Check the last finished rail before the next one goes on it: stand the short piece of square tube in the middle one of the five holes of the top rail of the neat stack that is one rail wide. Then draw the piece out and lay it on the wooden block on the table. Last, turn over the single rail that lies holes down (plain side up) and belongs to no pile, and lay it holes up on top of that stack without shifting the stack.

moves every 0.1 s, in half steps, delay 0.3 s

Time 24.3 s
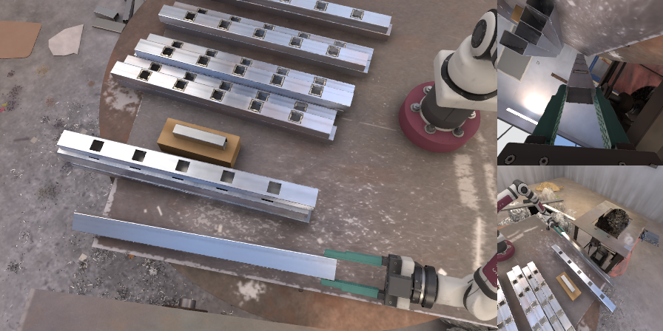C566 R527676280404518523488547412040

R499498501579488483500
R499498501577488481500
R500498500577488481500
R501500501580488481500
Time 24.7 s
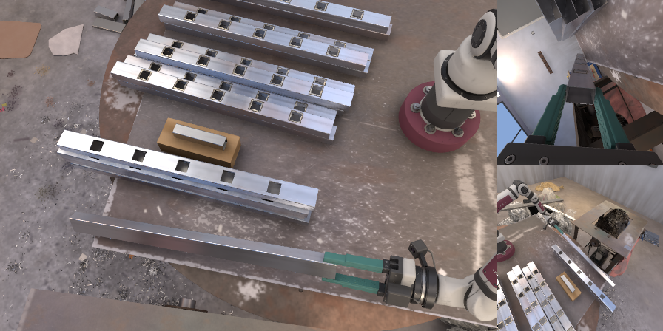C566 R528676280404517523504588453040

R501500501580490481500
R501502501578490480500
R500502500577490478500
R499504501578488477500
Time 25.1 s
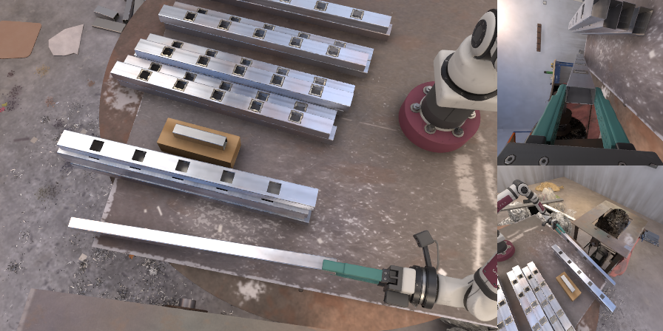C566 R527675280404516523519598510040

R500504503577488476500
R500506500577490476500
R500506500577488476500
R500510503571490476500
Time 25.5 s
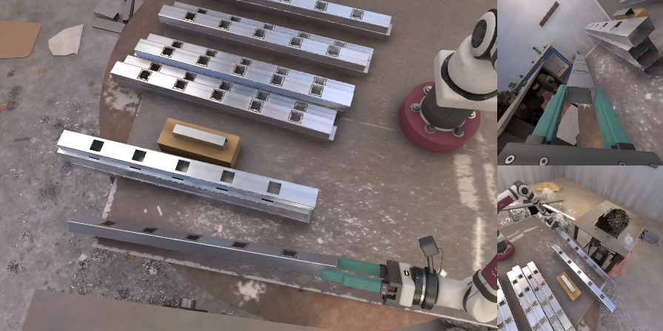C566 R527676280404515524527573563040

R501518501561490475500
R501538501540494474500
R500556503519498474500
R500566503503502473500
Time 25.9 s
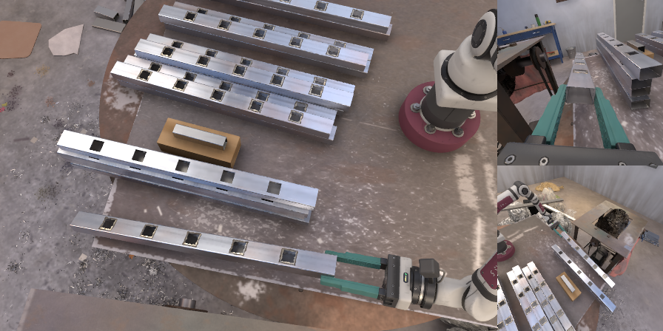C566 R527677280404516523526523594040

R500570500496502472500
R500562500495502476500
R500548500495502482500
R501530501
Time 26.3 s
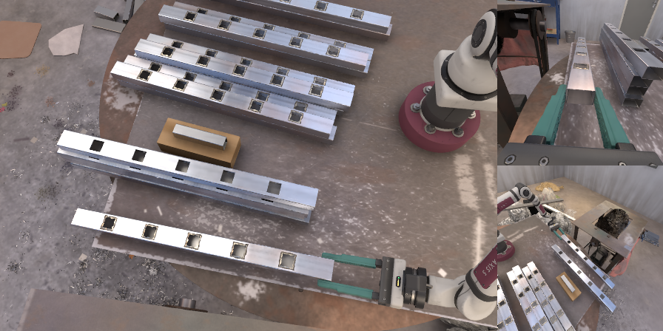C566 R528688280407528523524500597040

R500516500
R500506500
hold
hold
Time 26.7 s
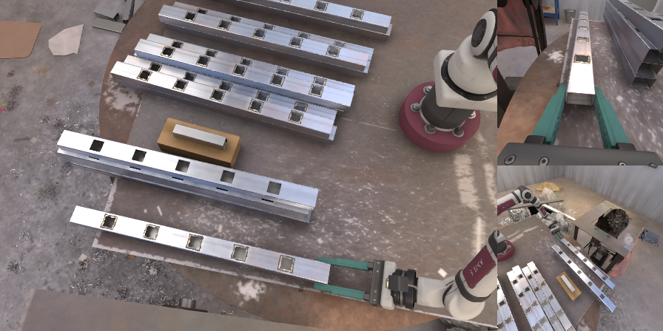C566 R528698280411539523524500597040

R500500500498498496528
hold
R501500499500500497500
hold
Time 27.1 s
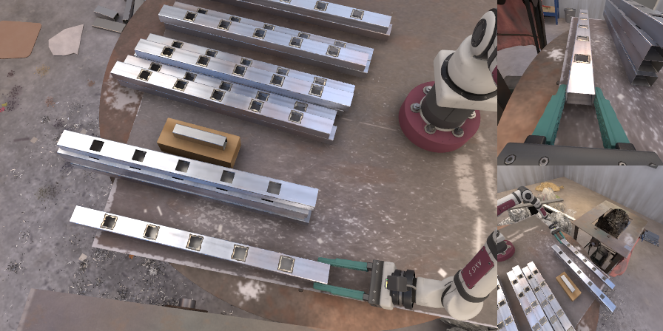C566 R528699280411539523525500597040

R500500500
hold
hold
hold
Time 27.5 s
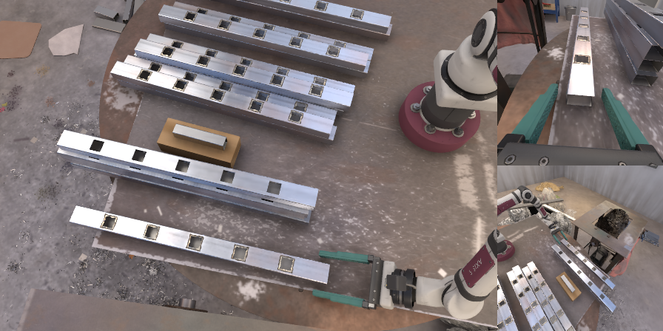C566 R528699280411541522524500597068

R490496502498500496500
R479490505497500489500
R464482510495500479500
R450474516493500472500
R437472518493500472500
R430476520493500475500
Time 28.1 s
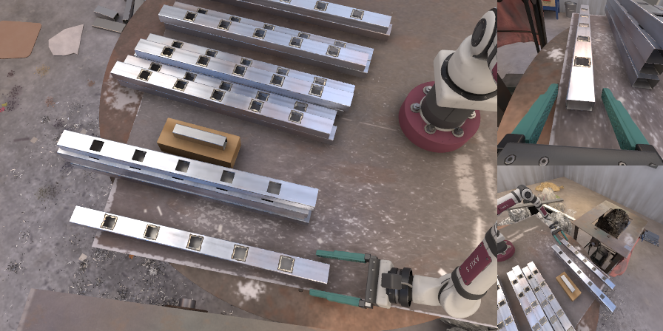C566 R525698280413544522524500597068

R420486522495500479500
R412494522495500485500
R408500524497500489500
R406502525498500490500
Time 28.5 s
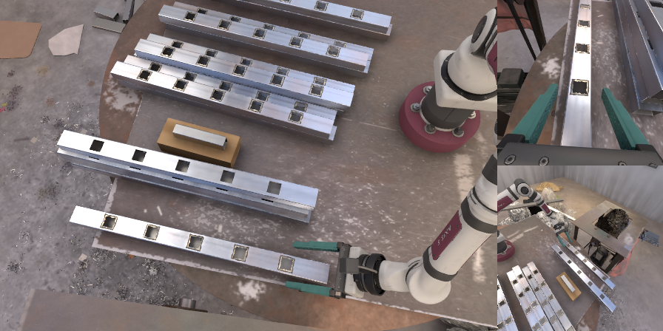C566 R513693284424562519524500597068

R406502525498498490500
R405500524497498492500
R409500522497500492500
R416502520497500492500
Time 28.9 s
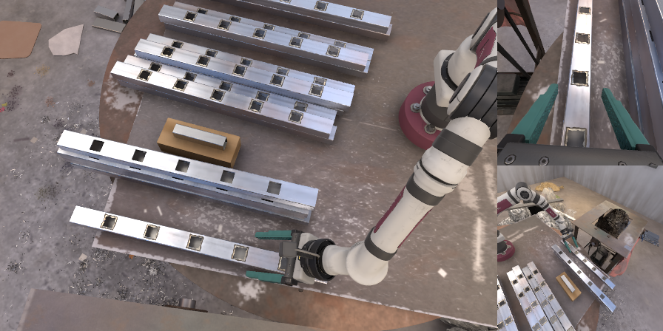C566 R493693289431570518524499597068

R436502517
R458502510500500497500
R480502504
hold
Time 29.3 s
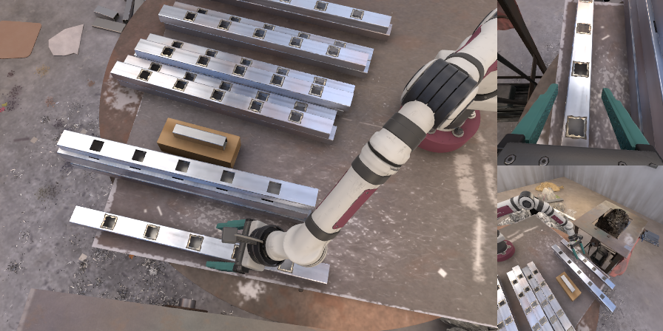C566 R474693293437576516524500597068

hold
hold
R496508502500500500488
R489516503
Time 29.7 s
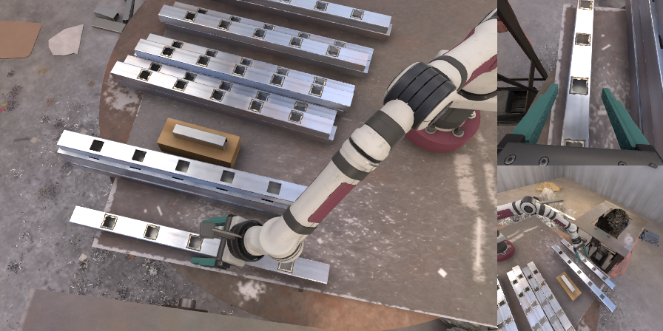C566 R468693295438577516524499597068

R483524504
R482530505
R485522505
R490512502
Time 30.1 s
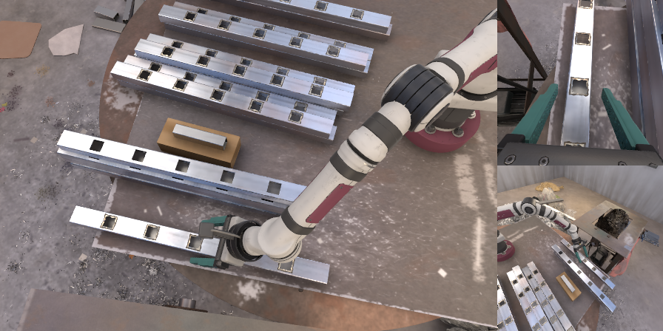C566 R467694295438577516524499597065

hold
hold
R500500500500500500460
R500500500500500500460
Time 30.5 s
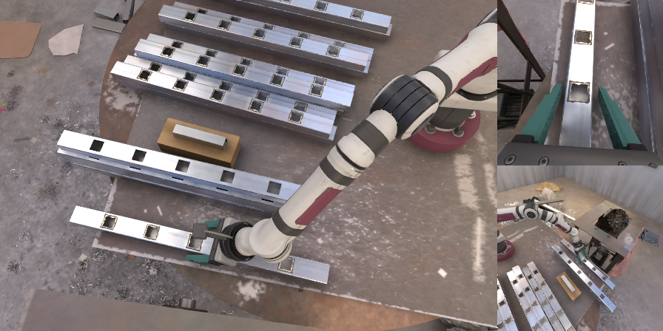C566 R464699296438577516524499597056

R500500500500500500460
R501500499500500500460
R500500500500500500490
R500500500500500500490
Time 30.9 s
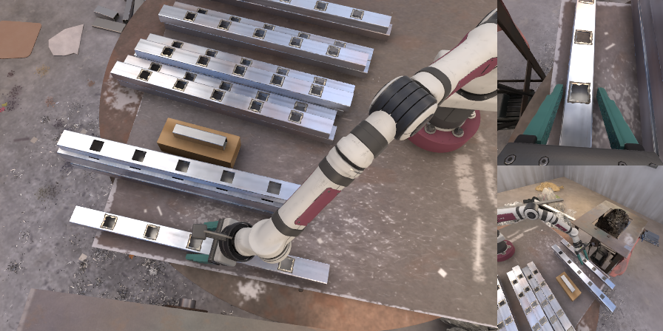C566 R463699296438577516524499597045

R500500500500500500490
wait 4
R500492500
R500480500
R497456506
R498436514
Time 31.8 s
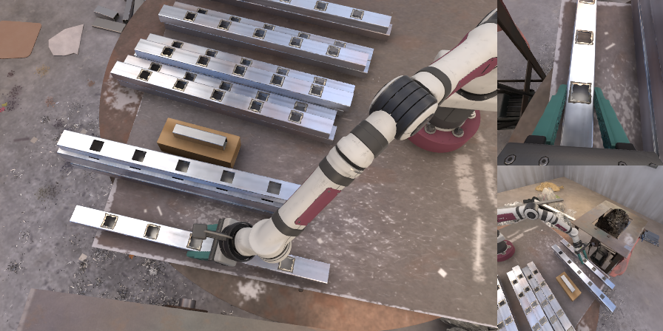C566 R464699296438577516524500597040

R498420520
R497414527
R494414533
R493420537
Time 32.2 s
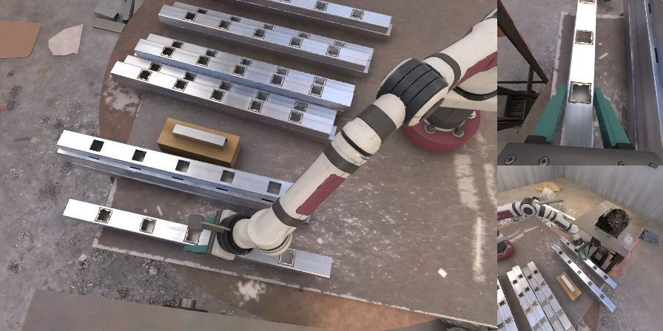C566 R463689298438577515524500597040

R491438551
R490458567
R489476580501504501500
R489488585500506500500
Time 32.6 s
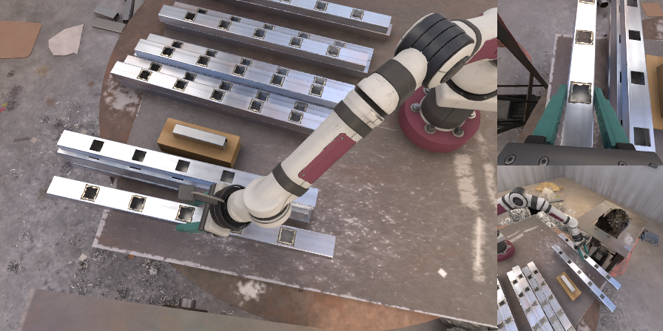C566 R462672305438577515524500597040

R489498580
R490502570
R494504551
R497506530
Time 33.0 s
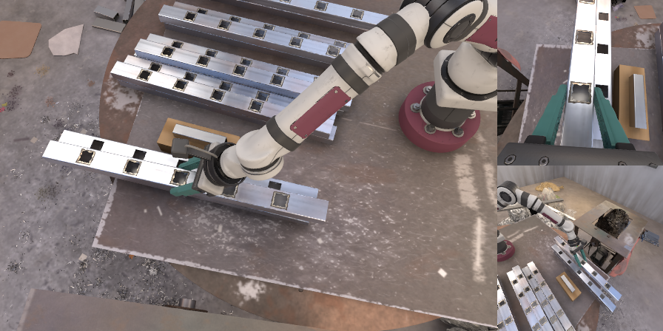C566 R460668322438577516525500597040

R499502513501502501500
hold
hold
hold
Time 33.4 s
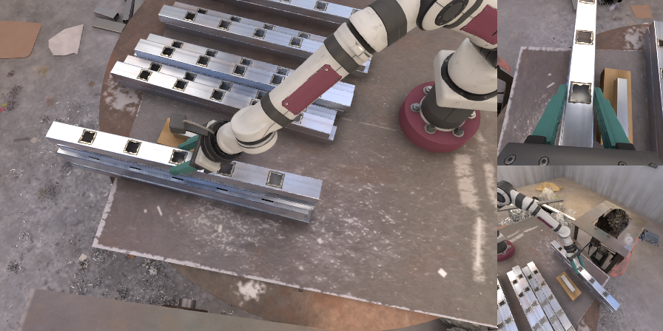C566 R458669331438577516526500597040

R500506500
R500514500
R501518499
R501518499
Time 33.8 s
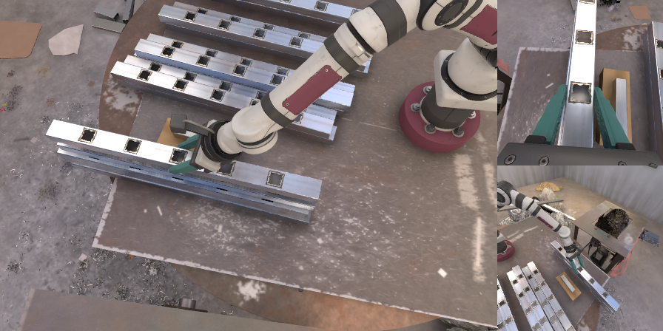C566 R458669331438576517526500597040

R500514500
R500508500
hold
hold
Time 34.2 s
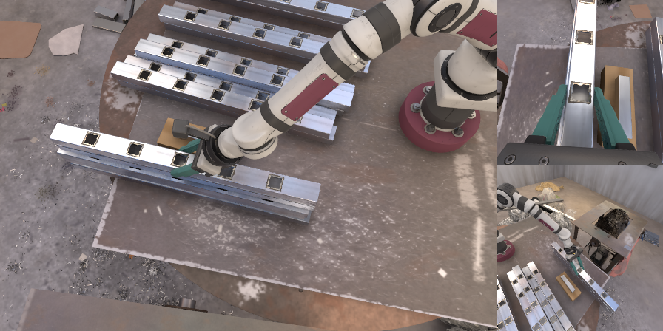C566 R458674331438576517526500596040

R500500500500500500526
hold
hold
hold
hold
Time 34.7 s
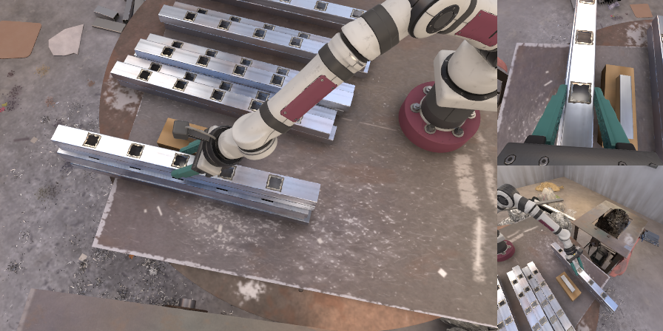C566 R458674331438577517526500597040

hold
hold
R503492500
R507482498
R515466495
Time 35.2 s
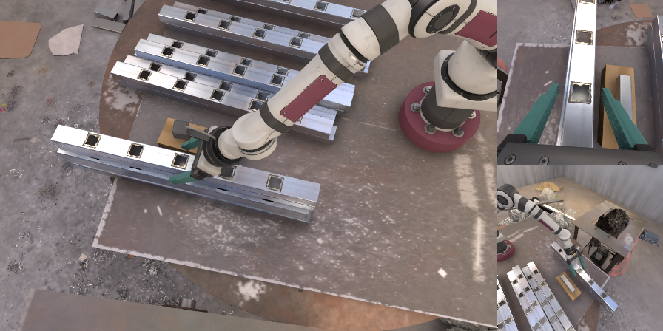C566 R458674331438577517526500597066

R527450492
R538440489
R546436488
R550434487
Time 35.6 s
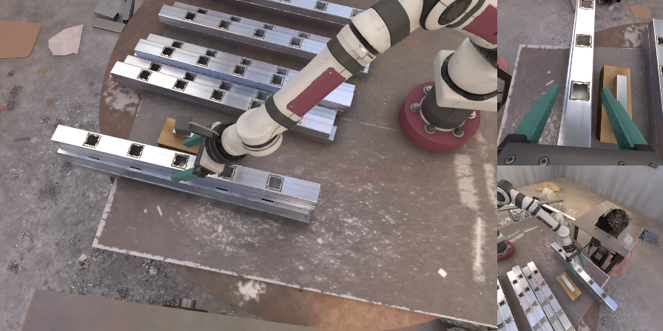C566 R461669331438577517526500597066

R550438487
R538454489
R524470492
R511486497
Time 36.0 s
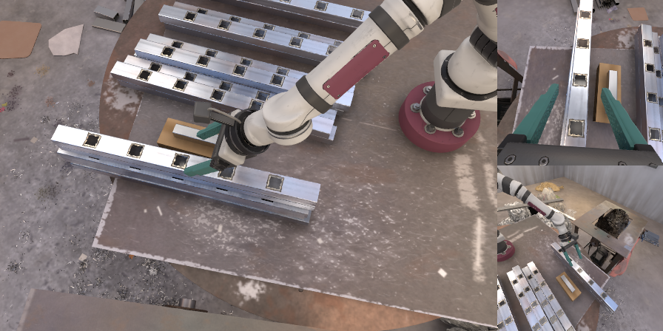C566 R471655328438576517526500597066

hold
hold
R500500500
hold
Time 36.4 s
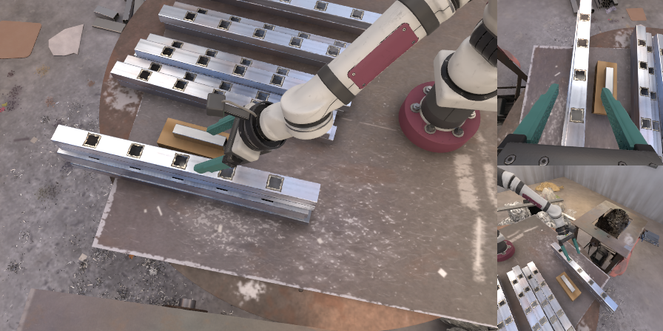C566 R475649327438577517526500597066

hold
hold
hold
hold
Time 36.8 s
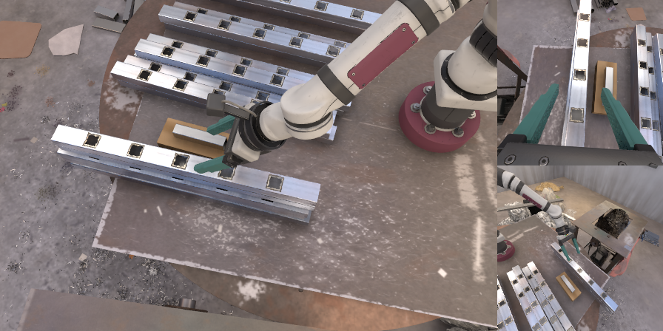C566 R475650327438577517526500597066

hold
hold
hold
hold
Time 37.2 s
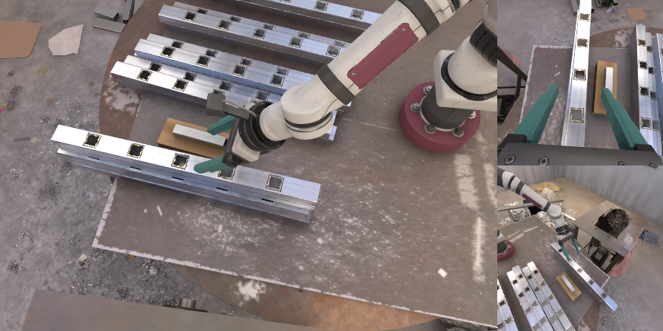C566 R475650327438577517526500597066

done
